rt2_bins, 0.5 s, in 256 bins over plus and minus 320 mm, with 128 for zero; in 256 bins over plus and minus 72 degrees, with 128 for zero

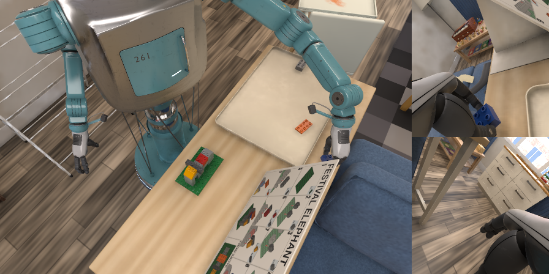R 90 -347 695, 0 0 -100, 77 -64 0, 96, tips 15 -12 123, 21 106 124, 4 106 125. L 595 362 831, 0 0 -100, -90 43 0, 14, tips 15 -27 124, 15 -68 125, 7 -44 67. Base. Camera 754 -171 1658, -46 24 -86, 50 87 -3

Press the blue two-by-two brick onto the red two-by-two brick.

0 128 128 128 128 128 128 0 128 128 128 128 128 128 128 128 128 128 128 130 128 128 128 255 128 128 128 128 128 128 128 128 127 128 128 128
